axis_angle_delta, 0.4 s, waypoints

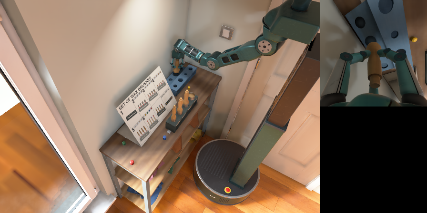R 620 -145 113, 2 -1 -100, -53 85 -2, 18, tips 0 -16 151, 16 9 151, -14 8 152. Base. Camera 18 1042 1233, 34 -54 -77, -84 -54 1

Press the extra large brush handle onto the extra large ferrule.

position: -11.3 9.9 3.8; rotation: -0.01 0.04 1.00 23.9; gripper: 2.7; thumb: 0.0 2.9 -1.9; index: -3.8 -2.2 -3.3; middle: 3.8 -2.2 -3.4
base: 0.0 0.0 0.0
